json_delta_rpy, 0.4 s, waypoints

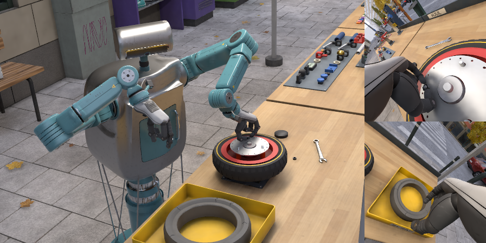R 447 -259 272, 0 0 -100, 100 -1 0, 32, tips 16 15 124, 15 79 126, 6 44 74. L 483 136 115, 1 0 -100, -16 -99 0, 9, tips 18 -30 106, 18 -63 108, 7 -45 64. Base. Camera 1505 -1185 1020, -64 63 -44, 72 69 -8

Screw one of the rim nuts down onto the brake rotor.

{"right": {"position": {"x": 0.3, "y": -0.1, "z": -0.2}, "thumb": {"thumb_x": 0.1, "thumb_y": 0.2, "thumb_z": -0.5}, "middle": {"middle_x": 0.0, "middle_y": 0.0, "middle_z": -0.6}}, "left": {"position": {"x": -0.7, "y": 0.2, "z": -1.0}, "rotation": {"roll": -0.2, "pitch": 0.3, "yaw": -7.5}, "grip": 0.02, "thumb": {"thumb_x": -1.1, "thumb_y": -4.1, "thumb_z": 0.1}, "index": {"index_x": 0.0, "index_y": 4.9, "index_z": 0.0}, "middle": {"middle_x": -1.0, "middle_y": 1.0, "middle_z": 11.0}}}
